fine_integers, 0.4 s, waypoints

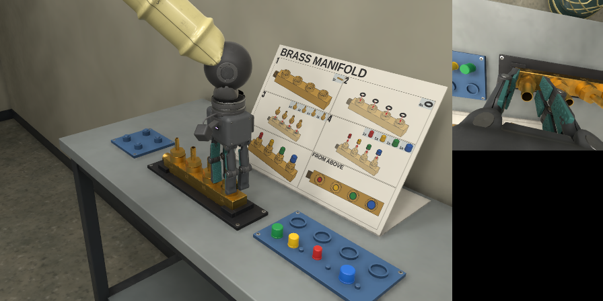R 672 -412 72, 2 -1 -100, 17 99 0, 42. Camera 125 -1006 537, 60 66 -45, 74 -67 0
67156,-41204,7198,2662,31146,-84,4192

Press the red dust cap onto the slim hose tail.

67131,-41329,9157,1718,31148,-149,4194
